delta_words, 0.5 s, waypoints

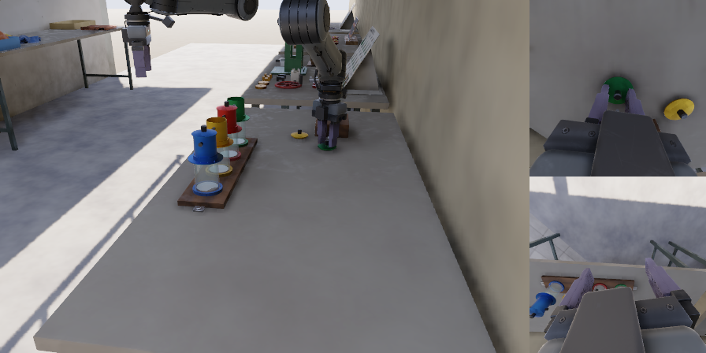R -351 228 1266, 0 100 0, -10 0 99, 94. L 192 444 1259, 0 100 0, -69 0 72, 32. Base. Camera 469, 0 41 91, 100 0 0

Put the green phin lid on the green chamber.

R right 0 L up 1 close 23
